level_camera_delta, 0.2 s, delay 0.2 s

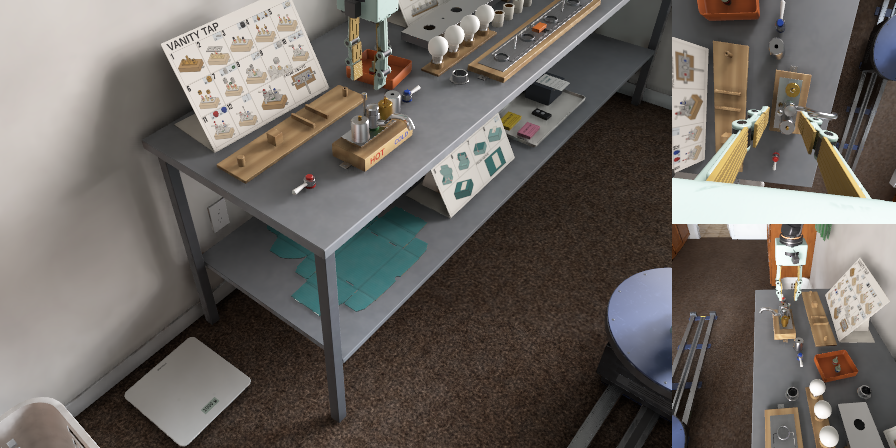R 37 834 1405, -1 100 0, 75 1 -66, 60. Base. Camera 1842, -3 69 72, 100 5 0

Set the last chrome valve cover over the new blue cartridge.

R544505593499500499500 B500500500
